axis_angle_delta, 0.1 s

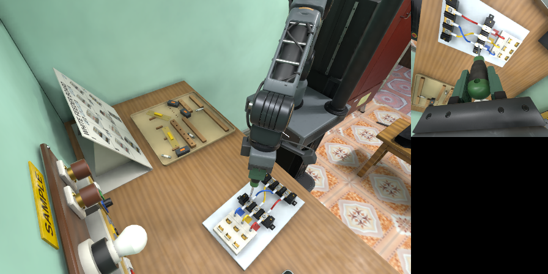R 485 243 1009, 0 2 -100, 76 66 1, 31. Base. Camera 796 447 1484, -41 -56 -72, -81 58 0

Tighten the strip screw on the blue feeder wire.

position: -0.1 0.0 -0.2; rotation: 0.00 0.02 -1.00 26.8; gripper: 2.2
base: 0.0 0.0 0.0
